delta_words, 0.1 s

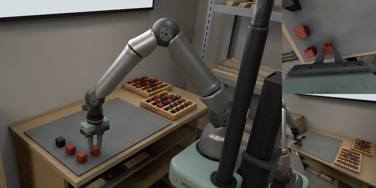R -148 681 977, 0 100 0, 75 0 66, 30. Camera 1530, 3 40 91, 100 -6 0

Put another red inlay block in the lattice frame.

R right 2 up 26 away 2 tipaway 0 close 29
